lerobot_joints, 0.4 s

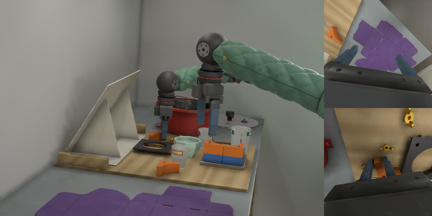R joints 113 59 -112 96 -79 86 -136, 804 -436 37, 0 0 -100, 17 99 0, 31. L joints 112 39 -91 89 106 -103 51, 824 196 234, 0 0 -100, 0 100 0, 110. Torso joints 456. Base. Camera 1236 1571 576, -20 -96 -21, -98 19 7
{"right_j1.pos": 113.0, "right_j2.pos": 58.9, "right_j3.pos": -112.0, "right_j4.pos": 95.9, "right_j5.pos": -79.0, "right_j6.pos": 86.1, "right_j7.pos": -136.0, "right_grip.pos": 28, "left_j1.pos": 111.6, "left_j2.pos": 39.1, "left_j3.pos": -91.0, "left_j4.pos": 88.8, "left_j5.pos": 106.4, "left_j6.pos": -102.6, "left_j7.pos": 51.4, "left_grip.pos": 100, "t1.pos": 456.5, "forward.pos": 0.0, "left.pos": 0.0, "turn_left.pos": 0.0}

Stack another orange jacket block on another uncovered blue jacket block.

{"right_j1.pos": 112.7, "right_j2.pos": 58.9, "right_j3.pos": -112.0, "right_j4.pos": 95.8, "right_j5.pos": -79.0, "right_j6.pos": 85.8, "right_j7.pos": -136.0, "right_grip.pos": 0, "left_j1.pos": 111.6, "left_j2.pos": 39.1, "left_j3.pos": -91.0, "left_j4.pos": 88.8, "left_j5.pos": 106.4, "left_j6.pos": -102.6, "left_j7.pos": 51.4, "left_grip.pos": 100, "t1.pos": 456.4, "forward.pos": 0.0, "left.pos": 0.0, "turn_left.pos": 0.0}
